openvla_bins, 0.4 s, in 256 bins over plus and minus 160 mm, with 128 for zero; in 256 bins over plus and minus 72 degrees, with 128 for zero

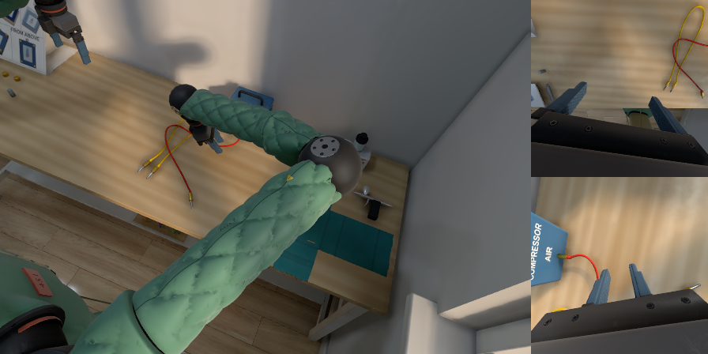R -154 -106 1071, 34 52 78, 0 83 -55, 35. L -569 -371 956, -11 56 82, 82 52 -24, 110. Base. Camera 952, 11 -55 -82

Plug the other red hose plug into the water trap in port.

105 163 109 123 152 168 80 128 128 128 128 128 128 255 128 128 128
